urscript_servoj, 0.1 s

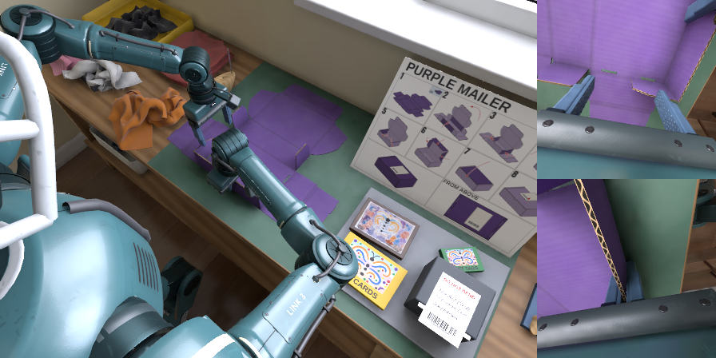R joints 59 5 -80 87 -119 83 -13, 402 93 744, 1 20 -98, -100 0 -1, 3. L joints 96 43 -114 95 95 -68 -41, 483 209 805, 0 -5 -100, -100 2 0, 88. Torso joints 317. Base. Camera 147 -280 1480, 38 35 -85, 63 -78 -4
servoj([1.0310, 0.0935, -1.3966, 1.5155, -2.0825, 1.4418, -0.2241]) # right
rq_move(248) # right
servoj([1.6832, 0.7464, -1.9818, 1.6586, 1.6642, -1.1947, -0.7222]) # left
rq_move(51) # left
set_torso([0.317])
set_base([0.000, 0.000, 0.0000])

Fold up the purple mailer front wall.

servoj([1.0297, 0.1038, -1.3964, 1.5206, -2.0785, 1.4410, -0.2311]) # right
rq_move(241) # right
servoj([1.6807, 0.7090, -1.9429, 1.5530, 1.7059, -1.2229, -0.7939]) # left
set_base([0.000, 0.000, 0.0005])
